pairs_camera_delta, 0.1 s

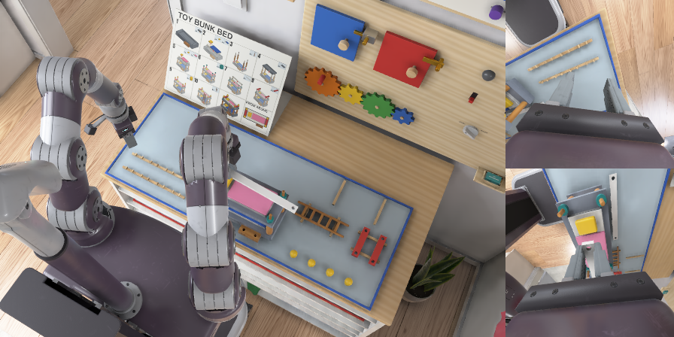R -67 5 1371, 13 53 84, 52 -75 40, 20. L -382 -101 1513, 1 43 90, -47 -79 38, 56. Base. Camera 2188, -1 -43 -90

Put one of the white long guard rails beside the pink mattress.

R: position x=-48 y=+12 z=-1 rotation rx=+0.5 ry=+0.8 rz=-2.9 grip=-11 | L: position x=+0 y=+0 z=+0 | base forward=+0 left=+0 turn_left=+0.0
